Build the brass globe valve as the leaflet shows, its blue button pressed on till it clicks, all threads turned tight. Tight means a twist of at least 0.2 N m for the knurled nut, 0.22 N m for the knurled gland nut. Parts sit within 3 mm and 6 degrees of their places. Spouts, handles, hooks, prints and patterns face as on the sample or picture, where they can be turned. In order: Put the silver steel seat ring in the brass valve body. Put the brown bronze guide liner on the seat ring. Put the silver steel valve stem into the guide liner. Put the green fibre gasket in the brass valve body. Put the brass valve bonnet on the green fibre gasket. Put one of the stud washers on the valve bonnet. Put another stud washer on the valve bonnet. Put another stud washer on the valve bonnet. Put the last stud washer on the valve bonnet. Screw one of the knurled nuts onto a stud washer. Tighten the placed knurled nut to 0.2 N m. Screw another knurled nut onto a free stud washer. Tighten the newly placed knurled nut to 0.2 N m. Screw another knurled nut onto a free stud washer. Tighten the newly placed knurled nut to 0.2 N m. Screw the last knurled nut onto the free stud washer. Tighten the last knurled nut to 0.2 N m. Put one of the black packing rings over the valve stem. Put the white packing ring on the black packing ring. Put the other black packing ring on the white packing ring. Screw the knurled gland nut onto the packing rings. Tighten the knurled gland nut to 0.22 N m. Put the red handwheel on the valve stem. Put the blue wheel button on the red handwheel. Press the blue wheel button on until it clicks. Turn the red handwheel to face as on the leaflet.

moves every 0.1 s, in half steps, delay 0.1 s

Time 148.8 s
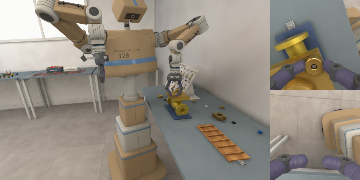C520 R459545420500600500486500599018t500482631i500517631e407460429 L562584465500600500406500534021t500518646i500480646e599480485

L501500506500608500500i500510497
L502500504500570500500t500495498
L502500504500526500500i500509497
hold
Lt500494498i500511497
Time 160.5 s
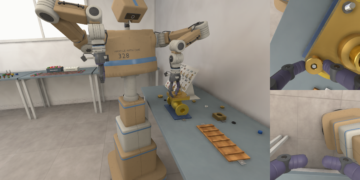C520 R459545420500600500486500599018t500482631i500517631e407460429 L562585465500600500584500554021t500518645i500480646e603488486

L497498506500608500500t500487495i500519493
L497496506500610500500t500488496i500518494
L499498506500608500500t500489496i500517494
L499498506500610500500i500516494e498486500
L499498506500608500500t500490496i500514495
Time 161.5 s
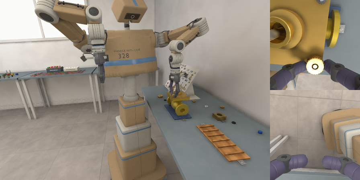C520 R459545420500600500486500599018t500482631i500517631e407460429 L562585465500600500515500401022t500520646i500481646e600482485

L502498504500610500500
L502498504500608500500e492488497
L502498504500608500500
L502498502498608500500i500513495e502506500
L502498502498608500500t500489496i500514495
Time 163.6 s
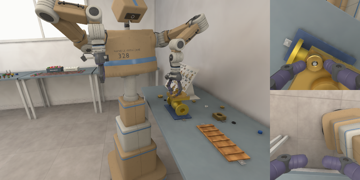C520 R459545420500600500486500599018t500482631i500517631e407460429 L562582465499600500436500577027t500522646i500478647e599478485

L500492504500402500500i500498500
L500498504500392500500t500501500
L500500502500388498500
L500498502502386500500e500508498
L500498502500386500500
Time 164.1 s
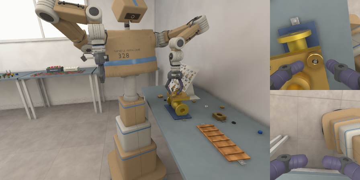C520 R459545420500600500486500599018t500482631i500517631e407460429 L562581465500600500400500497032t500525646i500476647e601480486

L500498502500386500500
L500498504500384500500
L500498504500384500500e502508500
L498498502500386500500
L498498502500386500500
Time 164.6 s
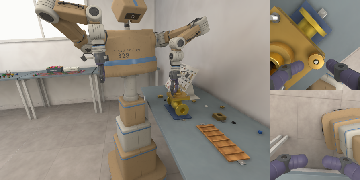C520 R459545420500600500486500599018t500482631i500517631e407460429 L562581466499600500452499412032t500525646i500476647e602482487

L500496502502384500500
L500498502502384500500
L500498502500386498500e502504498
L500498502500388498500
L500498502500388500500
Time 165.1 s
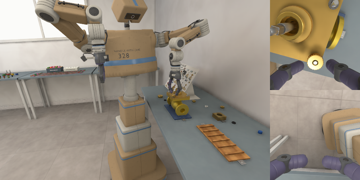C520 R459545420500600500486500599018t500482631i500517631e407460429 L562581465500600500552500415032t500525646i500476647e603485487

L500498504500386500500
L500498504500384500500e502506500
L500498502500388500500
L500498502500388500500
L500498504502386500500
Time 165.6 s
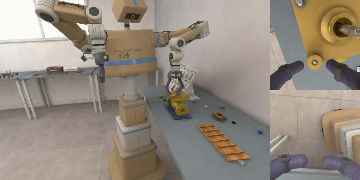C520 R459545420500600500486500599018t500482631i500517631e407460429 L562581465500600500600500492032t500525646i500476647e604487487

L498496502500384500500e504504500
L500496502500386500500e498488500
L500498504500386500500e498486500
L500498504500384500500
L500500502500390500500
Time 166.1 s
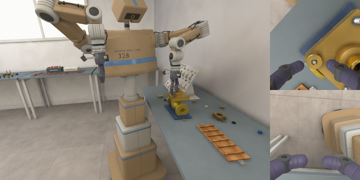C520 R459545420500600500486500599018t500482631i500517631e407460429 L562581466500600500549500587032t500525646i500476647e604486487

L500510502500414500500
L498520502500446500500t500495500i500505500
L500518502500474500500
L500508502500494500500t500495500i500505500
L500500504500516500500t500497499i500505499
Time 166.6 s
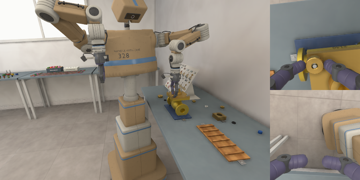C520 R459545420500600500486500599018t500482631i500517631e407460429 L562585465500600500495500600025t500521646i500479647e604491486

L500498504500536500500t500492497i500513495e496492498
L500498504500568500500t500486494i500521491
L498498502498594500500t500488496
L498498504498606502500t500490496i500518493
L500496504500608502500t500488496i500521492e494488499
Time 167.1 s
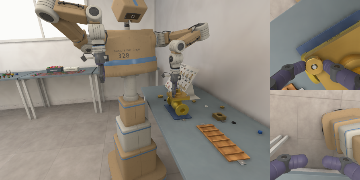C520 R459545420500600500486500599018t500482631i500517631e407460429 L562585465500600500548500588021t500518645i500481646e604490486

L500496504500610500500t500487495
L498496504500610500500
L498496504500610500500t500488495
L500498504500608500500e496488498
L500498504500610500500t500488495i500519492
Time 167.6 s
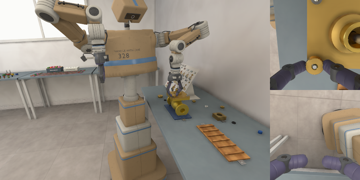C520 R459545420500600500486500599018t500482631i500517631e407460429 L562585465499600500598501517020t500518645i500481646e603487486

L500496504500608500500
L499496506498610500500
L499498506498612500500e492488497
L500498504500610500500
L502496504500610500500
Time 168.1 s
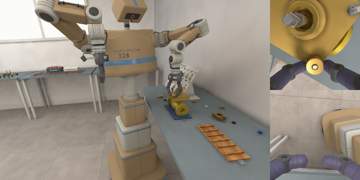C520 R459545420500600500486500599018t500482631i500517631e407460429 L562585465500600500560500420020t500519645i500482646e602485485

L502496504500610500500
L502498504500610500500e492488497
L502498504500608500500
L502496504498610500500
L502496504498610500500
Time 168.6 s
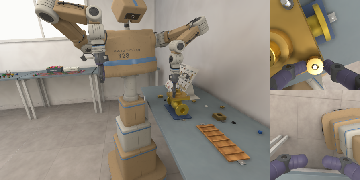C520 R459545420500600500486500599018t500482631i500517631e407460429 L562585465499600500466500406020t500519645i500482646e600482485

L502498504500610500500e492488497
L502498504500608500500e496498498
L500496502500608500500e504508500
L500496502500608500500t500486494i500520492
L500498502498608500500
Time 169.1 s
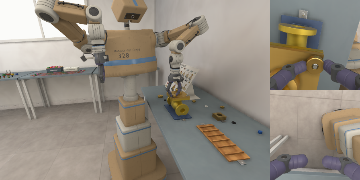C520 R459545420500600500486500599018t500482631i500517631e407460429 L562585465500600500402500479020t500519645i500482646e600481485

L500498504498608500500
L500496502500610500500e492488497
L500496502500608500500
L500496502500602500500
L500496504500564500500
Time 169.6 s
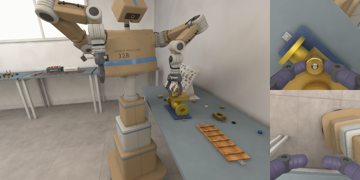C520 R459545420500600500486500599018t500482631i500517631e407460429 L562585465500600500428500570020t500519645i500481646e598479484

L500496504500522500500
L500496502500504500500t500489496i500518493
Lt500494498i500511496
Lt500495499i500508498
hold
L500498504
L500496504t500497499i500505499
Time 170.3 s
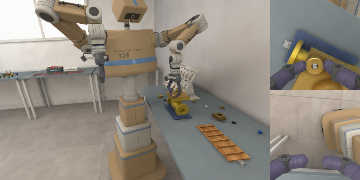C520 R459545420500600500486500599018t500482631i500517631e407460429 L562585465500600500443500582022t500519646i500481646e598478484

L500492502t500500499i500501500
L500484502500492500500t500502500i500498500
L500476502500476500500t500504500i500497499
L500478502500450500500e501488506
L500488502500420500500e506498505
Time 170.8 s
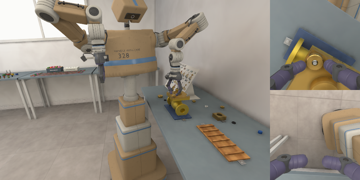C520 R459545420500600500486500599018t500482631i500517631e407460429 L562582465500600500433500574027t500522646i500478646e598477485

L500496502500402500500t500502500i500498500e508504503
L500500502500394500500
L500498502500396500500
L500498504500394500500
L500498504500394500500
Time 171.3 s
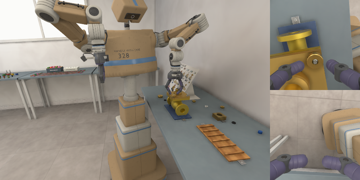C520 R459545420500600500486500599018t500482631i500517631e407460429 L562581465499600500400499494032t500525646i500476646e600478486

L498498502500392500500e500506498
L500498502500394498500
L500498502500396498500
L500498504500394500500
L500498502500392500500
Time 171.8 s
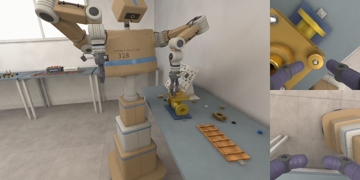C520 R459545420500600500486500599018t500482631i500517631e407460429 L562581465500600500449500414032t500525646i500476646e601480486

L500498502500394500500e502506500
L500498502500392500500
L500496504500394500500
L500496504500396500500
L500498502500394500500
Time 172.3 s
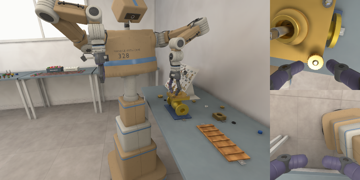C520 R459545420500600500486500599018t500482631i500517631e407460429 L562581465500600500542500409032t500525646i500476646e602483487

L500498502500394500500e498506498
L500498502500394500500
L498498502502396500500
L500498502502392500500
L500498502500392500500e502506500
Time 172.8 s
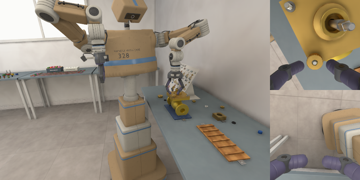C520 R459545420500600500486500599018t500482631i500517631e407460429 L562581465500600500599500484032t500525646i500476646e603485487

L500504504500410500500
L498516504500436500500
L500520504500460500500t500496501i500504501
L500514502
L500504502500506500500t500495500i500504500
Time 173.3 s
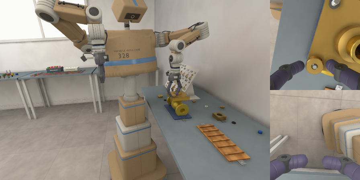C520 R459545420500600500486500599018t500482631i500517631e407460429 L562585465500600500590500544029t500523646i500477647e604488486

L500498504500524500500t500496499i500505499
L500498504498550500500t500491497i500512496
L500498502498582500500t500488495i500519493
L500498502500604500500e496488498
L500496502500610500500t500489496
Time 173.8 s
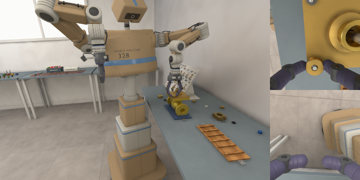C520 R459545420500600500486500599018t500482631i500517631e407460429 L562585465500600500599500510021t500519646i500481646e604489486

L500496502500610500500i500517494
L500496502500608500500
L498496502498608500500e494488497
L498498502498610500500i500516494
L500496504500612500500t500490497i500515495
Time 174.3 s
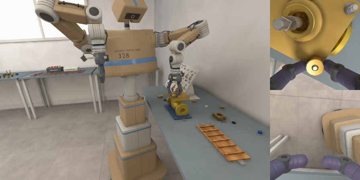C520 R459545420500600500486500599018t500482631i500517631e407460429 L562585465500600500555500416021t500519646i500481646e602486486

L500496504500610500500e492490497
L500498504500608500500i500514495
L498498504500610500500t500490497i500512496
L500498504500612500500t500491497i500511496e494488497
L500498504500610502500i500510496
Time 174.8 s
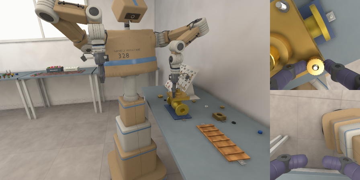C520 R459545420500600500486500599018t500482631i500517631e407460429 L562585465500600500458500409021t500520646i500482646e601483485

L500498504500608502500t500492497i500510497
L500496504498610500500i500509497
L500496504498612500500
L500498504500612500500
L500498504500612500500e500504500
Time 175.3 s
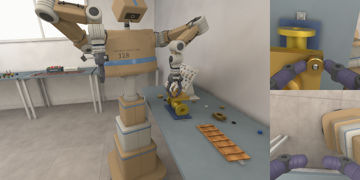C520 R459545420500600500486500599018t500482631i500517631e407460429 L562585465500600500401500487022t500520646i500481646e600481485

L500498504500610500500
L499498506500610500500t500492497i500511496
L502498504500612500500t500491497i500513496
L502498504500588500500i500513495
L502496504500542500500i500514495
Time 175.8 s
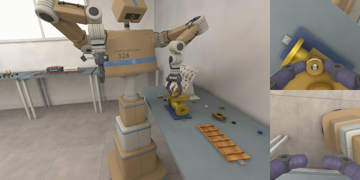C520 R459545420500600500486500599018t500482631i500517631e407460429 L562585465500600500435500576021t500519646i500481646e599480484

hold
hold
L502494504t500493498i500510497
L502488504500496500500t500498499i500504499
L502480504500482500500t500501500i500499500
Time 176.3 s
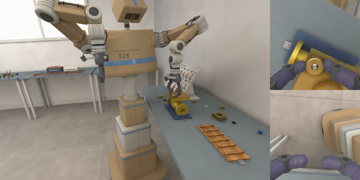C520 R459545420500600500486500599018t500482631i500517631e407460429 L562585465500600500443500582022t500519646i500480647e599480484

L502474504500464500500t500503500i500497500e499482506
L500482502500436500500t500504500i500496500e500490504
L498492500500412500500t500504500i500496500e502502500
L498498502500400500500e506510501
L500498502500398500500
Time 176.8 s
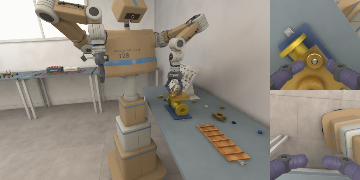C520 R459545421500600500486500599018t500482631i500517631e407460429 L562582466500600500414500550030t500523646i500477647e599478486

L500498502500398500500t500501500
L500498502500400500500
L500498504500400500500
L500498502500400500500e502504500
L500498502500396500500
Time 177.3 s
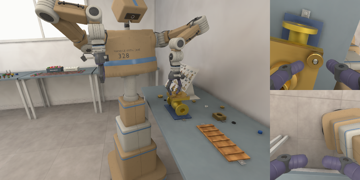C520 R459545420500600500486500599018t500482631i500517631e407460429 L562582465499600500412499452032t500525646i500476647e601481486

L500496502500398500500
L500498504500400500500
L500500504502404500500
L500510502502424500500
L500520502500450498500t500494500i500506500
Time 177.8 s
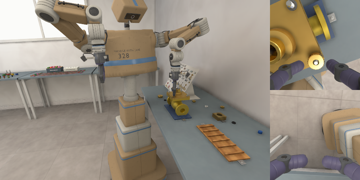C520 R459545420500600500486500599018t500482631i500517631e407460429 L562582465499600500483500402032t500525646i500476647e603483487

L500518502500474498500t500497500i500504499
L500508502500494500500t500490497i500516495
L500500504500514500500t500501500i500505500e496496498
L500498504498534500500t500496499i500506499
L498498502498552500500t500485495i500519493
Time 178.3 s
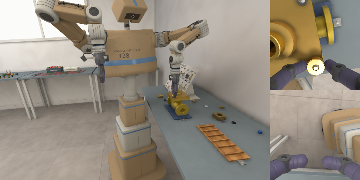C520 R459545420500600500486500599018t500482631i500517631e407460429 L562585466500600500492500400024t500522646i500482646e602486485

L500498502500564500500t500475489i500532483
L500498502500572500500t500474488i500535480
L500498502500572500500t500474488i500536480
L500496504500568500500e498488500
L500496504500562500500
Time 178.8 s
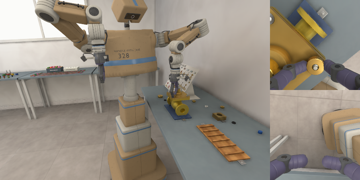C520 R459545420500600500486500599018t500482631i500517631e407460429 L562585465500600500437500422019t500519645i500483646e601485485

L500498504500558500500i500535480
L500496504500556500500
L500496504500556502500
L500498504500554502500
L500496504500536500500
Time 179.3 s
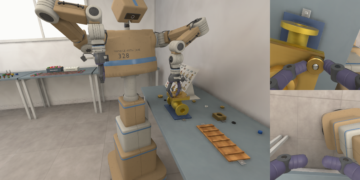C520 R459545420500600500486500599018t500482631i500517631e407460429 L562585465499600500407500464019t500519645i500483646e601483485

hold
hold
L500498504498516500500
L500498504498530500500e494492497
L500496504500524500500
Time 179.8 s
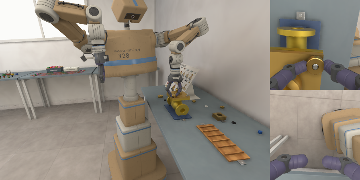C520 R459545420500600500486500599018t500482631i500517631e407460429 L562585465500600500402500481019t500519645i500483646e600483485

hold
hold
hold
Lt500487495i500519492
Lt500499500i500501500
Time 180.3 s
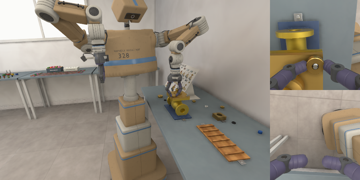C520 R459545420500600500486500599018t500482631i500517631e407460429 L562585465500600500401500488019t500519645i500483646e600481485

Lt500502500i500498500
L500498502t500504500i500496500
hold
hold
Li500498500
Lt500501500i500498500
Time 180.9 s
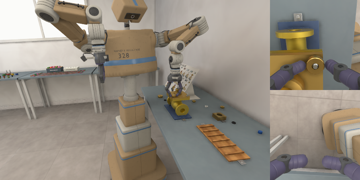C520 R459545420500600500486500599018t500482631i500517631e407460429 L562585465500600500401500488029t500524646i500478646e600482485

Li500498500
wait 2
L502478502
L506458505t500503500i500497500
L521448508500496500500
L543446511500490500500
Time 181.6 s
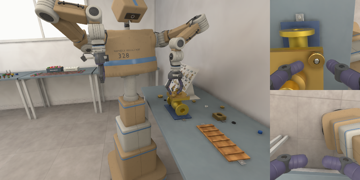C520 R459545420500600500486500599018t500482631i500517631e407460429 L563580466500600500401500488034t500526646i500475646e600479486

L573466514500480500500
L595490519500470500500
L604506522502466500500e566534574
L608510522500464500500
L610514522500464500500e550540574
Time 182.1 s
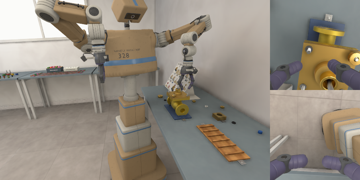C520 R459545420500600500486500599018t500482631i500517631e407460429 L582575469499600500405499469037t500527646i500473646e614477503

L606512522500466498500e537534565
L608512522500464498500e528524559
L604510522500464498500e517516546
L606510520500464498500e514516540
L606510520500464498500
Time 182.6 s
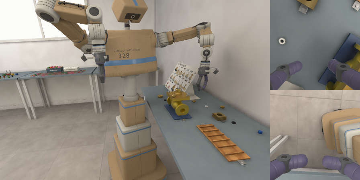C520 R459545421500600500486500599018t500482631i500517631e407460429 L611579474498600500421499439037t500527646i500473646e624485521

L606510520500464498500
L604512522500466496500e505522509
L604516520500466496500e503526494
L602524520500464498500e500528482
L591544516500464498500e498540466
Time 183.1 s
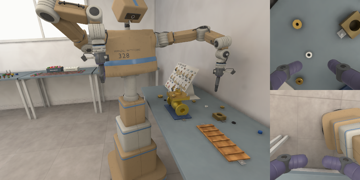C520 R459545421500600500486500599018t500482631i500517631e407460429 L643584480498600500447499415037t500527646i500473646e626491527

L573564512500466496500e493554455
L547580507500468496500e489566453
L526584503498470498500
L508566501498478498500
L498542500498486498500
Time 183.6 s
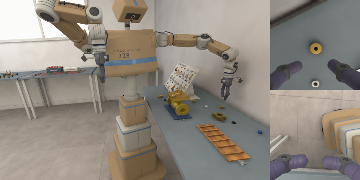C520 R459545420500600500486500599018t500482631i500517631e407460429 L658603483498600500475500403037t500527646i500473646e624505517

L494522499498492498500
hold
hold
hold
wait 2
L494494499
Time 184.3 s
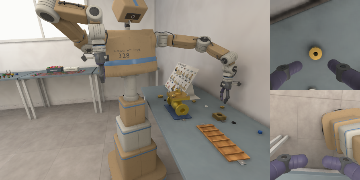C520 R459545421500600500486500599018t500482631i500517631e407460429 L658608483499600500479500402037t500527646i500473646e623509516

L494492499
hold
hold
hold
L496514502
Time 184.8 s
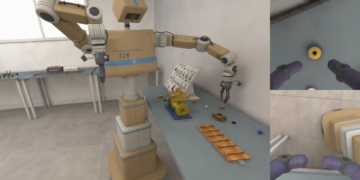C520 R459545421500600500486500599018t500482631i500517631e407460429 L658607483499600500479499402037t500527646i500473646e623509516

L496534502
L498546502502500498500
L498548502
L496538502
L496524504
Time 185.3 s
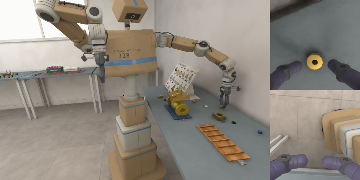C520 R459545420500600500486500599018t500482631i500517631e407460429 L658618483500600501479501402037t500527646i500473646e619516511

hold
hold
hold
L496496502t500495500i500505500
Lt500489500i500511500
Lt500489500i500511500
